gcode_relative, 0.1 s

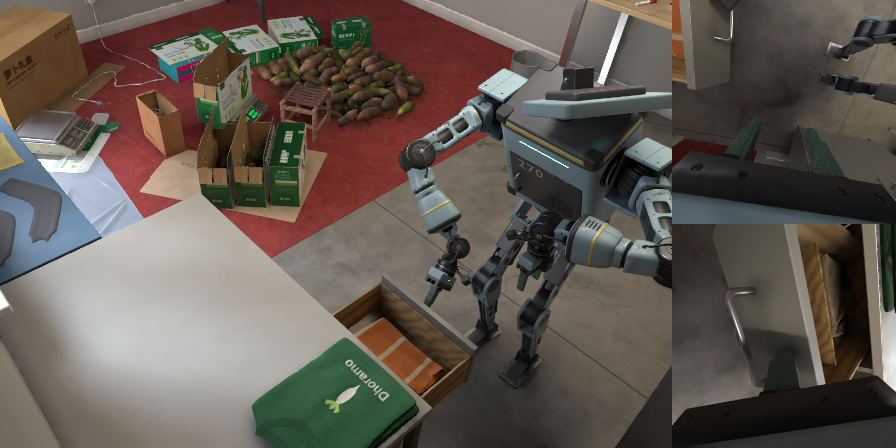R 572 -24 115, 71 13 -69, 70 -1 71, 0. L 387 178 276, 0 0 -100, -100 2 0, 60. Base. Camera 1590 682 1558, -49 -55 -68, -76 65 2

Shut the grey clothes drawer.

T1 G91 G1 X9.5 Y-0.1 Z-0.1 A-0.1 B-0.5 C-0.1 S0.0
